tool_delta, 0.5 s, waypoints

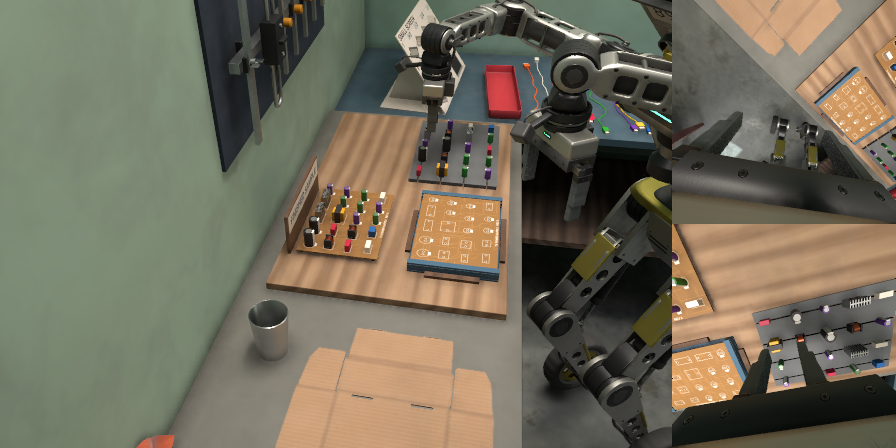R 209 751 1390, 0 100 -1, 23 1 97, 37. L 316 579 834, 0 100 0, -32 0 95, 110. Base. Camera 905, -2 60 80, 100 3 0

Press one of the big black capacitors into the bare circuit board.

R523531562500500500500 L500500500 B500500500
